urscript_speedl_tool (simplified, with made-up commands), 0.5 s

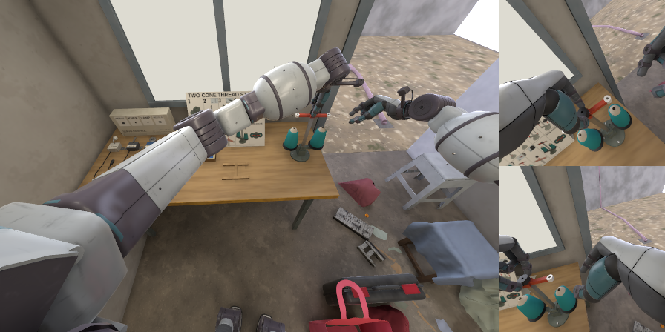R 455 471 657, -62 74 25, 37 0 93, 20, tips 21 30 153, 23 86 154, 8 54 93. L 287 461 690, -1 100 0, -13 0 -99, 10, tips 20 -36 153, 24 -79 155, 9 -55 88. Base. Camera 752, 0 78 63, 100 0 0

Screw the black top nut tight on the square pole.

right: speedl(in_tool([0.000, 0.000, 0.000, 0.00, 0.00, 0.00]), a=5)
right: rq_move(211)
right: set_thumb([0.000, 0.000, 0.000])
right: set_index([0.000, 0.000, 0.000])
right: set_middle([0.000, 0.000, 0.000])
left: speedl(in_tool([0.000, 0.000, 0.000, 0.00, 0.00, 0.00]), a=5)
left: rq_move(255)
left: set_thumb([-0.016, -0.012, 0.000])
left: set_index([0.015, 0.006, -0.001])
left: set_middle([0.000, 0.000, 0.000])
set_base([0.000, 0.000, 0.000])
